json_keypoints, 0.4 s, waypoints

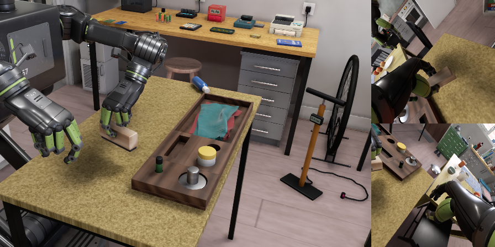R 430 -326 176, 0 0 -100, 99 16 0, 35, tips 15 22 124, 24 72 125, 7 72 125, -10 40 66, -21 39 60. L 417 -76 98, 1 1 -100, 28 96 1, 25, tips 15 -28 124, 23 -68 125, 7 -68 125, -10 -41 57, -22 -41 52. Base. Camera 846 -784 574, -28 83 -48, 94 35 5
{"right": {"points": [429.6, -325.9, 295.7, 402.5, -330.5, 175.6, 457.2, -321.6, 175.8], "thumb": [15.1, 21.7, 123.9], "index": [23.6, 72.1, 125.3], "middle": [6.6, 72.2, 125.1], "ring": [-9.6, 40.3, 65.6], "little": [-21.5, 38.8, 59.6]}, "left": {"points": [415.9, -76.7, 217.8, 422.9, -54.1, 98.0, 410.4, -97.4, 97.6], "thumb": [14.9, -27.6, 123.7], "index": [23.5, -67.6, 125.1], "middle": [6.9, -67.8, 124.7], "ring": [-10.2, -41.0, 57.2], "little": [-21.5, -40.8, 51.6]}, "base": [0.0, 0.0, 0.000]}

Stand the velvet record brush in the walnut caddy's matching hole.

{"right": {"points": [429.8, -325.4, 295.7, 402.4, -330.2, 175.7, 457.6, -321.2, 175.7], "thumb": [15.2, 21.6, 123.9], "index": [23.6, 72.0, 125.3], "ring": [-9.7, 40.3, 64.8], "little": [-21.3, 38.7, 59.6]}, "left": {"points": [436.5, -64.1, 223.4, 437.6, -47.7, 103.5, 437.5, -78.2, 103.2], "thumb": [18.1, -51.9, 115.4], "index": [22.3, -54.5, 121.7], "middle": [6.1, -55.5, 120.2], "ring": [-10.0, -43.6, 55.5], "little": [-21.5, -41.7, 50.7]}}
